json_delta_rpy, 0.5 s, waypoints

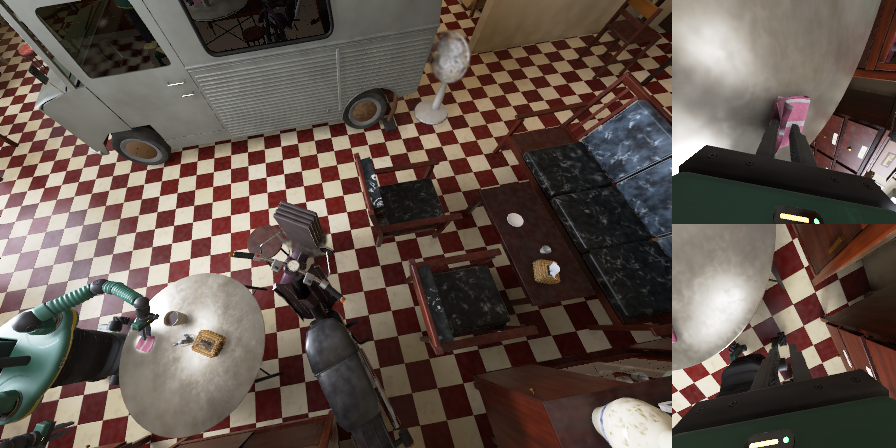R 404 -264 797, 0 0 -100, -1 -100 0, 20. L 508 155 628, -15 -73 -67, -13 -66 74, 20. Base. Camera 1788 309 2235, -9 39 -92, 99 8 -6

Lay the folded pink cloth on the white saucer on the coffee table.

{"right": {"position": {"x": 0.0, "y": 0.0, "z": -0.1}}, "left": {"position": {"x": -6.3, "y": 25.1, "z": 36.3}, "rotation": {"roll": 3.0, "pitch": -0.8, "yaw": 0.7}}}
